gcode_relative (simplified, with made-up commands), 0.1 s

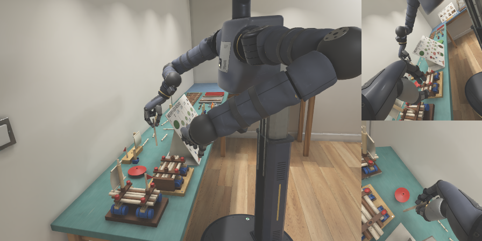R 428 -94 237, 0 -1 -100, 100 -3 0, 0, tips 15 39 124, 24 55 125, 6 53 125, -10 40 64, -21 40 58. L 297 282 268, 0 -39 -92, 1 92 -39, 20, tips 15 -29 125, 23 -64 125, 7 -65 125, -10 -40 66, -21 -39 60. Base. Camera 429 975 620, -11 -94 -33, -99 14 -7

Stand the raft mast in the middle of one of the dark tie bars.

T1 G91 G1 X-16.7 Y20.3 Z0.2 A-0.2 B0.1 C6.2 S0.1
T2 G91 G1 X0.0 Y0.0 Z0.0 A0.0 B0.0 C0.0 S20.3
